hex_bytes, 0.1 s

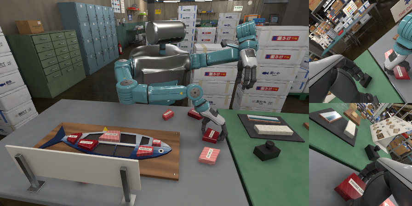R 255 468 557, 0 100 0, 87 0 -50, 52, tips 16 9 124, 21 77 125, 4 77 126. L 367 249 624, 0 100 -1, 5 1 100, 45, tips 15 -16 124, 21 -77 126, 4 -77 126. Base. Camera 492, -1 48 88, 100 2 0

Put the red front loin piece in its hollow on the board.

7D87D375B80180182C9AE8017F380080080080080080080080080080080080080086D800800800800800800800800800800800800
